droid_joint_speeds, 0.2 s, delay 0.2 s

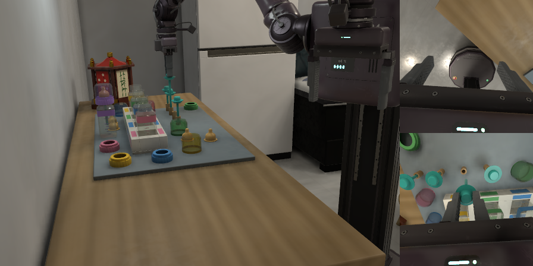R joints 29 141 -49 103 -70 39 -67, 208 -613 186, 0 0 -100, 59 80 0, 21. L joints 140 17 -125 90 -75 47 154, 501 104 230, 0 0 -100, 0 -100 0, 110. Torso joints 573. Base. Camera 1180 332 384, -73 -61 -30, -63 77 -3

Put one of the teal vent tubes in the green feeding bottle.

[-0.77, -0.03, 0.62, -0.63, -0.16, 0.37, -0.07, 0.86, 0.00, 0.01, 0.00, 0.01, 0.00, 0.00, 0.01, 0.00, 0.000, 0.000, 0.000, 0.00]
